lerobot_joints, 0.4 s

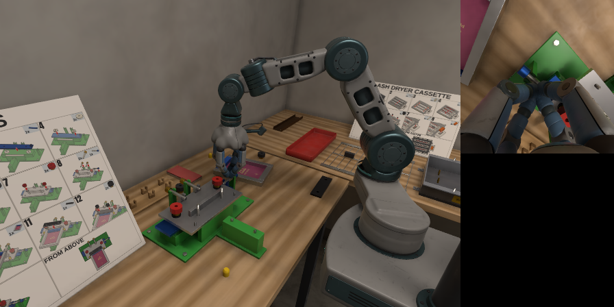R joints 64 -89 28 89 0 63 -65, 519 28 99, 0 0 -100, 0 100 0, 0, tips 0 -7 157, 11 0 159, 0 7 158, -11 0 158. Torso joints 582. Base. Camera 78 683 551, 50 -75 -44, -82 -57 5
{"j1.pos": 64.0, "j2.pos": -88.6, "j3.pos": 28.0, "j4.pos": 89.1, "j5.pos": 0.1, "j6.pos": 63.0, "j7.pos": -65.4, "grip.pos": 0, "thumb_x.pos": 0.0, "thumb_y.pos": -6.8, "thumb_z.pos": 157.3, "index_x.pos": 11.1, "index_y.pos": 0.0, "index_z.pos": 158.6, "middle_x.pos": 0.0, "middle_y.pos": 6.9, "middle_z.pos": 157.8, "ring_x.pos": -11.3, "ring_y.pos": 0.0, "ring_z.pos": 157.7, "t1.pos": 581.8, "forward.pos": 0.0, "left.pos": 0.0, "turn_left.pos": 0.0}

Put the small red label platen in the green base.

{"j1.pos": 56.6, "j2.pos": -77.0, "j3.pos": 38.1, "j4.pos": 75.2, "j5.pos": -0.1, "j6.pos": 66.8, "j7.pos": -55.8, "grip.pos": 0, "thumb_x.pos": 0.0, "thumb_y.pos": 16.0, "thumb_z.pos": 142.4, "index_x.pos": -23.9, "index_y.pos": 0.0, "index_z.pos": 133.8, "middle_x.pos": 0.0, "middle_y.pos": -26.0, "middle_z.pos": 133.6, "ring_x.pos": 21.2, "ring_y.pos": 0.0, "ring_z.pos": 134.3, "t1.pos": 584.6, "forward.pos": -0.1, "left.pos": 0.0, "turn_left.pos": 0.0}
